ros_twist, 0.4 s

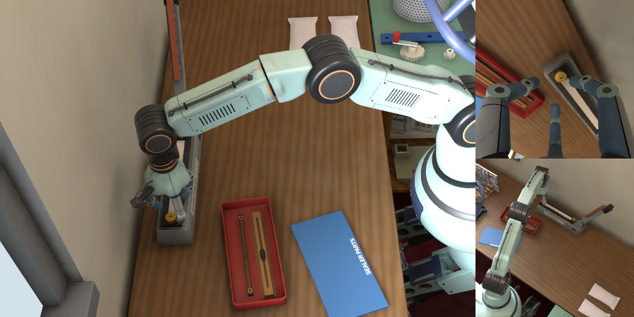R 592 198 129, 0 0 -100, 47 -88 0, 55, tips 0 -36 146, 31 17 146, -29 18 146. Base. Camera 287 1017 1317, 12 -62 -77, -99 -9 -8

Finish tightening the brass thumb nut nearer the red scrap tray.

twist: {linear: {x: -0.113, y: -0.005, z: 0.105}, angular: {x: 0.01, y: 0.00, z: 0.68}}
gripper: {position: 0.055}
thumb: {thumb_x: 0.000, thumb_y: 0.000, thumb_z: 0.000}
index: {index_x: 0.000, index_y: 0.000, index_z: 0.000}
middle: {middle_x: 0.000, middle_y: -0.002, middle_z: 0.000}
cmd_vel: {linear: {x: 0.000, y: 0.000}, angular: {z: 0.000}}
